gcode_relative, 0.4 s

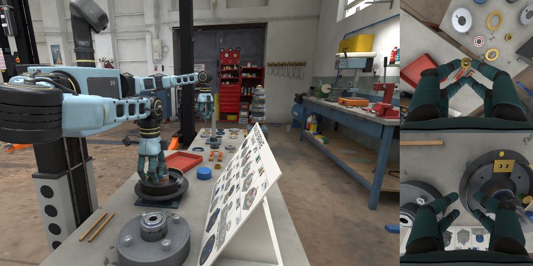R 340 -152 954, -1 0 -100, 1 100 0, 26, tips 19 -21 131, 19 21 131, -19 20 131, -19 -21 131. L 434 449 1040, 0 0 -100, 81 58 0, 13, tips 19 14 131, 19 -15 131, -19 -5 130, -19 5 130. Base. Camera 584 -749 1258, -15 96 -25, 99 15 -1

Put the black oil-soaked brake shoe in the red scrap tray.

T2 G91 G1 X0.0 Y0.0 Z0.0 A0.0 B0.0 C0.0 S0.0
